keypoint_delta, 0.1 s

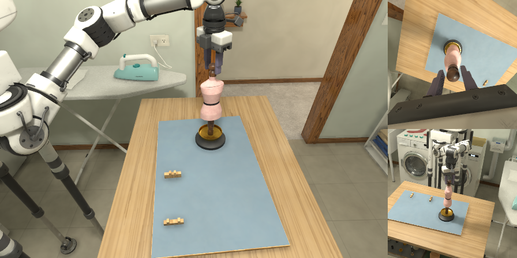R 56 341 705, 1 100 1, 63 0 -78, 39. Base. Camera 680, -1 65 76, 100 2 0

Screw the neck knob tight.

R500499499482501473519500527 B500500500
